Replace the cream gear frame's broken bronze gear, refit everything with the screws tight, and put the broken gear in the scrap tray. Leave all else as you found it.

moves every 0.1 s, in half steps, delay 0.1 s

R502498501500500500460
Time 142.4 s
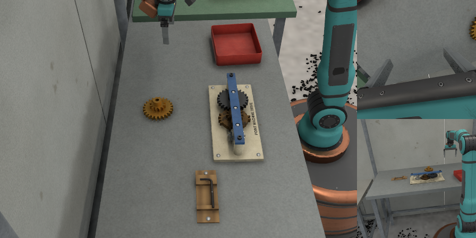C547 R485707549500600500487500401110

R505498491500496500460
R507498477500488500460
R516496451500472500460
R525494418500454500460
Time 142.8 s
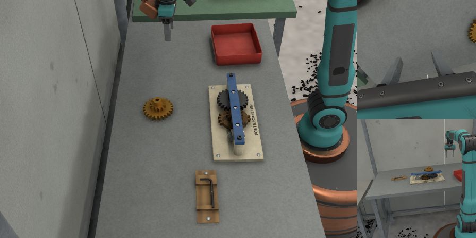C547 R486707547500600500491500400052

R534494389500438500472
R539492368500428500500
R542494358500422500500
R544494352498418499500
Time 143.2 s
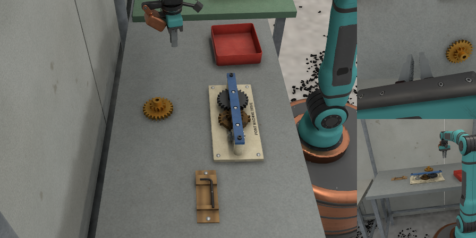C547 R492706527500600501530501405013

R545494350498418499500
R545492350497418501500
R545494350498418499500
R545494350498418499500
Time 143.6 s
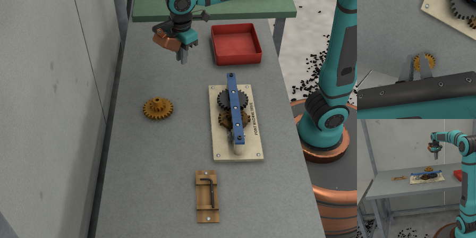C547 R499706502500600501570501429013

R544494352498418499500
R544494352498416499500
R543494356498420499500
R540494364498424499500
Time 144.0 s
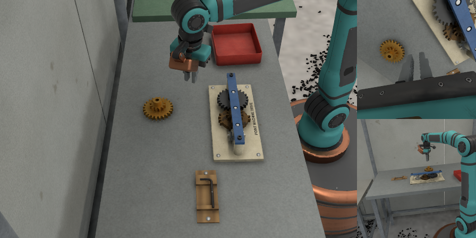C547 R505705478500600501595501468013

R533494387498436499500
R525494416498452499500
R517496449498470499500
hold
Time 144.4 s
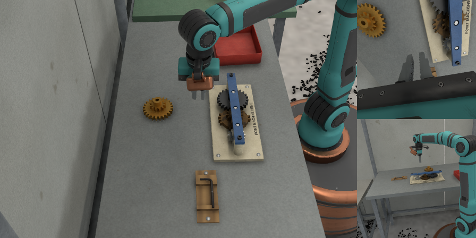C547 R510705462500600501600500498013

hold
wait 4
R504496501
R505494504
hold
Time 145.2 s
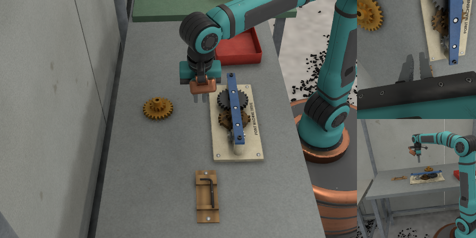C547 R510705461500600500600500500013

hold
hold
R503498499
R506500487501500504500
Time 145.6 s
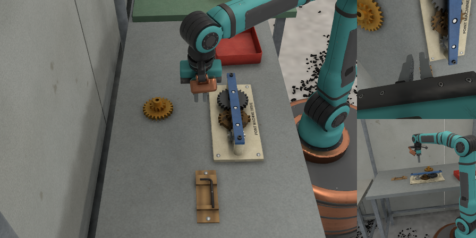C547 R510704461500600500600500500013

R510502470499500508500
R518506439501500517500
R525510409500500525500
R532514384500500532500
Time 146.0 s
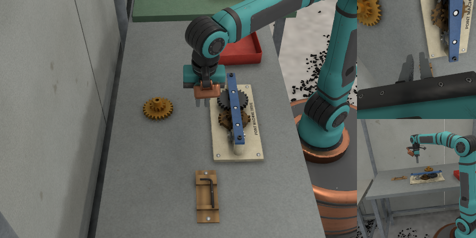C547 R512706453492600501600508500013

R536516369499500535500
R538516359498500537500
R539516355498500537500
R539516355498500537500
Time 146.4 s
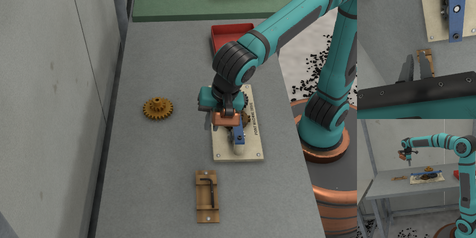C547 R517708434475597501597525500013

R538518359498500537500
R533524372497500535500
R527534393499498529500
R513550428498498520500
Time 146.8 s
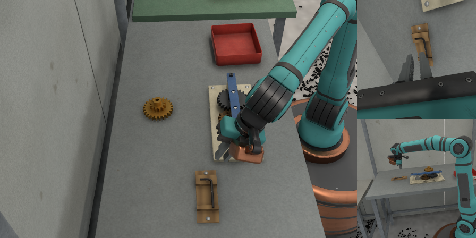C547 R523712411456590501590544500013

R503564459
R495570484498500506500
R491572495
R492558499
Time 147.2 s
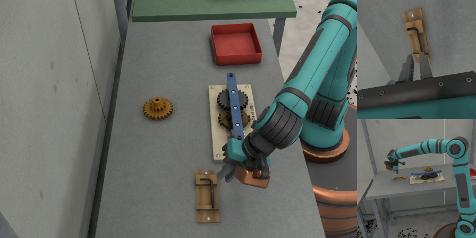C547 R523722403450587500587550500013

R495540503
R499520502
hold
hold
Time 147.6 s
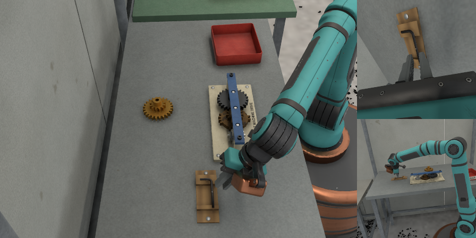C547 R522729403450587500587550500013

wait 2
R497502501
R496508501
R487518500
R483528501
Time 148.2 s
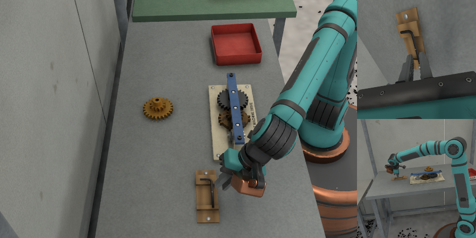C547 R521730403450587500587550500013

R480532502
R480532502
R485526501
R487522500
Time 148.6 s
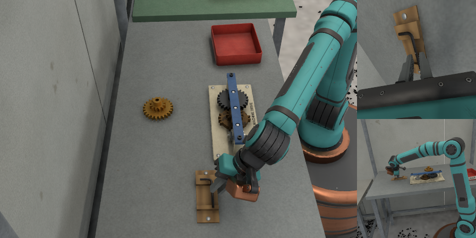C547 R518736403450587500587550500013

R491514501
R495510503
hold
hold
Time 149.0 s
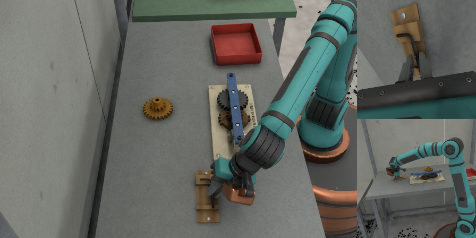C547 R516739403450587500587550500013

hold
hold
R502496501500500500486
hold
hold
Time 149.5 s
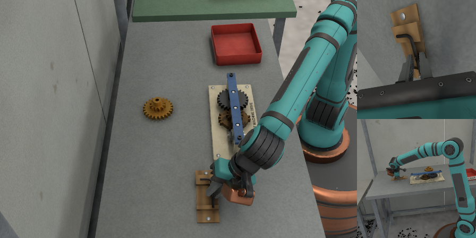C547 R516739403450587500587550500006

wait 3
R501490503
R501482503
R501466503
R502452501
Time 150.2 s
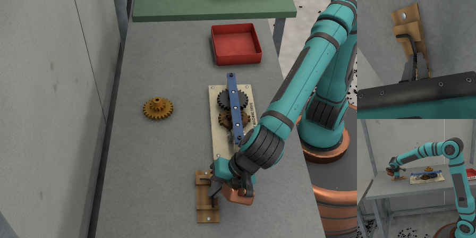C547 R516739403450587500587550500005

R502438501
R502430501
R504428501
R504426501
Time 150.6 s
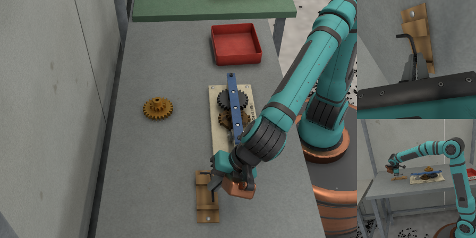C547 R516730403450587500587550500005

R504426501
R501426503
R501430504497502501500
R502434507492504499500
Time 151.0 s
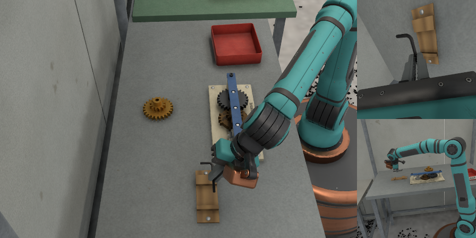C547 R516719403450587500587550500005

R505446516477514494500
R508460526461522491500
R512476540444534484500
R516486547432542478500
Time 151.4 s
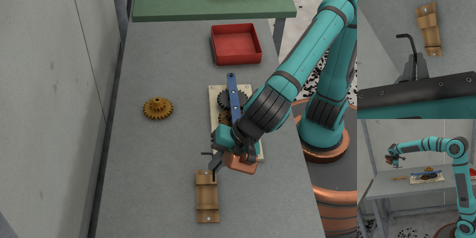C547 R516710405452587494587547489005

R516492554426548469500
R516494554425548465500
R516494556427548459500
R516492556429548454500
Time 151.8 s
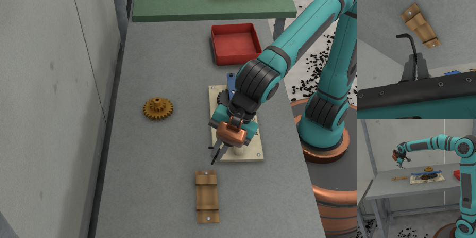C547 R519709413461587470585523453005

R517492556433546449500
R517492556434544443500
R517492556438540440500
R517490556439538434500
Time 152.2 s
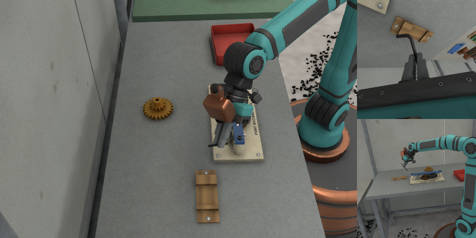C547 R521708422473580446570477432005

R517488556443536429500
R519488557448532426500
R518490554452528428500
R517496552459522432500
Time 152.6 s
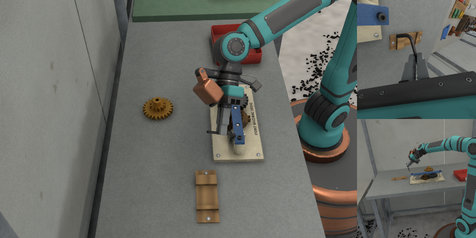C547 R524707431488566426537434435005

R512508540469516446500
R510520528479510462500
R506522515488506477500
R504520508495502490500
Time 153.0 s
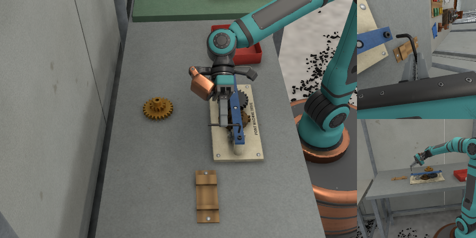C547 R526708438499552415505415448005

R503512503
hold
hold
hold
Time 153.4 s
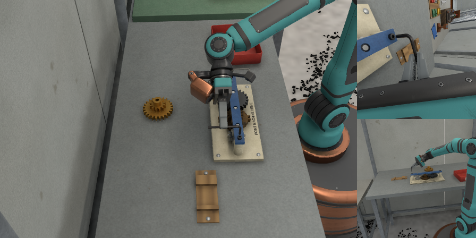C547 R526711439501550413501413450005

R502502501
R502506501
R502508501
R502510501
R504508501
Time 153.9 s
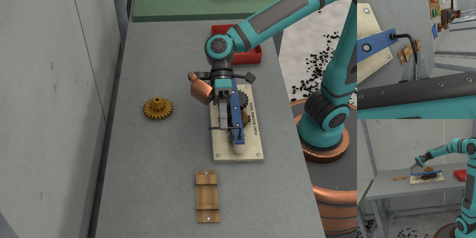C547 R526712439501550414501414450005

R504508501500498500500
R504504499500494500500
R505502497498488499500
R503500499498488499500
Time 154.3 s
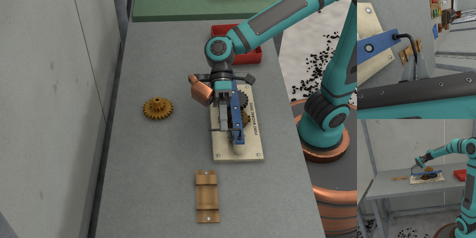C547 R526714439502550414501414450005

R502500501
R499500504499502502500
R498500506501512503500
R500500506501520503500
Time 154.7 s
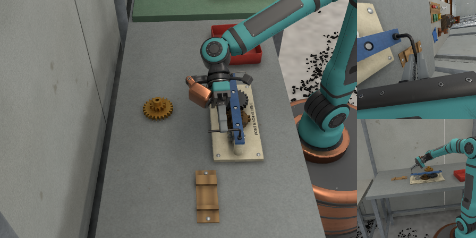C547 R526714438505549413502413451005

R502500507502522501500
R504498508500514500500
R504498506500504500500
R504500501500494500500
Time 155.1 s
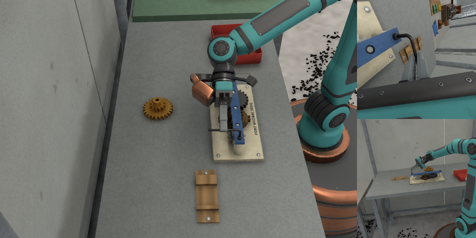C547 R526714439496550413498413450005

R503502499500488500500
R503500497500488500500
hold
R502496501
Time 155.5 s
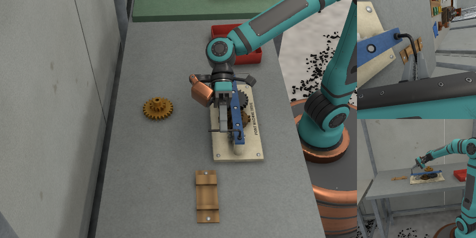C547 R526715439500550413500413450005

hold
hold
R502496501500496500500
R503498497500492500500
R504498493500482500500
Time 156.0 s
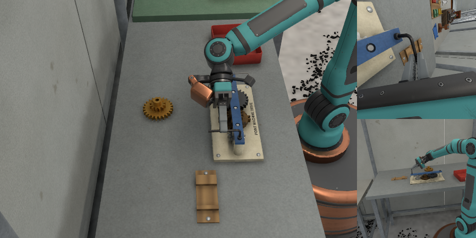C547 R526715439502550413501413450005

R503498490500472500500
R504498487500464500500
R505498485500460500500
R507498484499458502500
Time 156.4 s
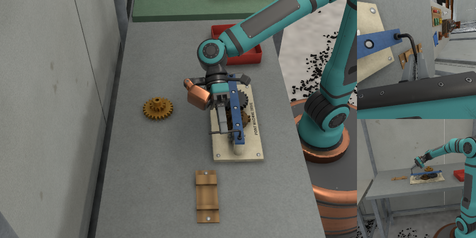C547 R526715437513550415507414450005

R507498484497458501500
R509498484497458501500
R511498485498458499500
R511498487500458500500
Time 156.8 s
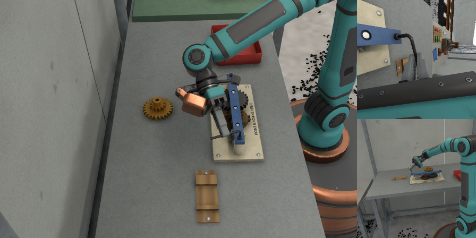C547 R527715434533550420519413454005

R511498487500462500500
R509498490499470502500
R508498494497480501500
R505498497497490501500
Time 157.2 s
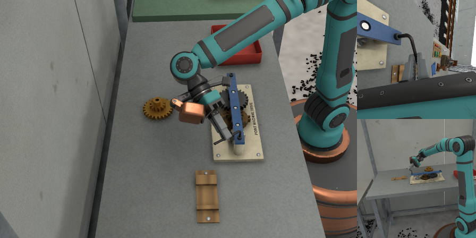C547 R529715432550550430528414458005

hold
hold
hold
R502498501499500502510
R502498501499500502509
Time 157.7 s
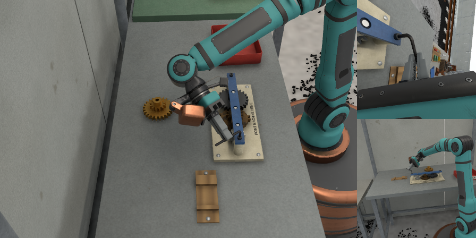C547 R529715432553550432530413460005

hold
hold
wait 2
R501496503
R500494506500500500500
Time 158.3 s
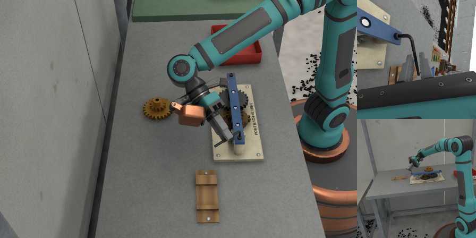C547 R529715432553550431531413461014

R494490511502500501500
R490486518507500504500
R488484523515500511500
R487486527527500521500
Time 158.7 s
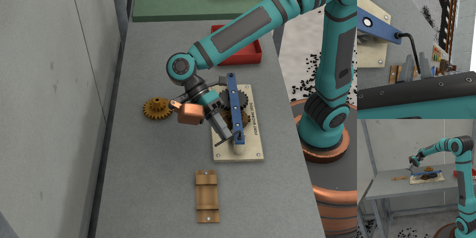C547 R528714433553551432531414460014

R489488528539502529500
R489492528549502537500
R491496527554502541500
R493500523557502544500
